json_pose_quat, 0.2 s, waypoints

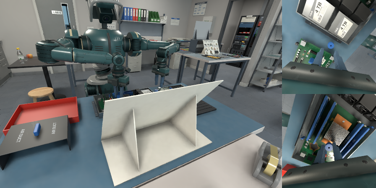R 396 -18 61, -1 1 -100, 72 70 0, 23. L 355 278 77, 0 -1 -100, -95 -30 0, 33. Base. Camera 1068 -214 419, -80 40 -44, 43 90 5
{"right": {"position": [0.396, -0.018, 0.061], "rotation": [0.005, -0.390, -0.921, -0.002], "gripper": 0.023}, "left": {"position": [0.355, 0.278, 0.077], "rotation": [0.003, 0.808, -0.590, 0.003], "gripper": 0.033}, "base": [0.000, 0.000, 0.000]}

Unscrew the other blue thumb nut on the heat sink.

{"right": {"position": [0.397, -0.019, 0.061], "rotation": [0.003, -0.158, -0.987, -0.001], "gripper": 0.017}, "left": {"position": [0.355, 0.281, 0.079], "rotation": [0.004, 0.757, -0.653, 0.003]}}
